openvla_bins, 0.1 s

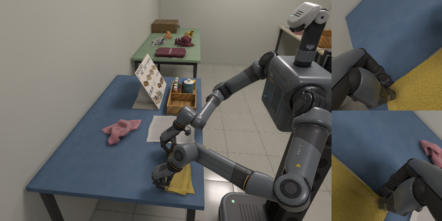R 21 203 1130, 13 85 51, -99 10 8, 1, tips 16 37 125, 24 56 126, 6 54 125, -14 43 56. L -6 317 948, 12 85 51, 98 -1 -21, 0, tips 17 -35 124, 24 -52 125, 6 -52 125, -14 -42 56. Base. Camera 789, -1 -85 -52

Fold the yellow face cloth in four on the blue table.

128 128 128 128 128 128 0 127 120 131 128 134 130 128 134 130 128 128 130 128 128 128 128 128 128 0 127 135 131 128 122 130 128 122 130 128 128 130 128 128 128
